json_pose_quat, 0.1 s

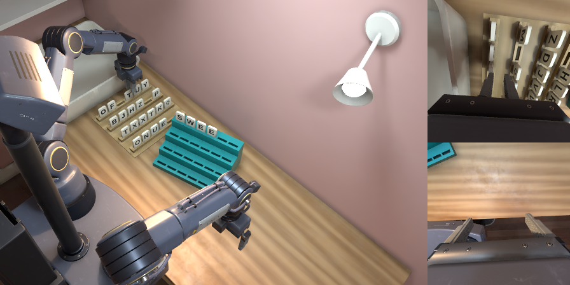R 261 -320 282, 0 0 -100, 0 -100 0, 110. L 545 408 97, -1 0 -100, -2 -100 0, 21. Base. Camera -168 -573 1342, 48 36 -80, 66 -75 6
{"right": {"position": [0.261, -0.320, 0.282], "rotation": [0.000, -1.000, 0.000, 0.001], "gripper": 0.110}, "left": {"position": [0.545, 0.408, 0.097], "rotation": [0.002, 1.000, -0.009, -0.003], "gripper": 0.021}, "base": [0.000, 0.000, 0.000]}

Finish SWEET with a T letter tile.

{"left": {"position": [0.545, 0.428, 0.083], "rotation": [0.001, 1.000, -0.018, 0.002]}}
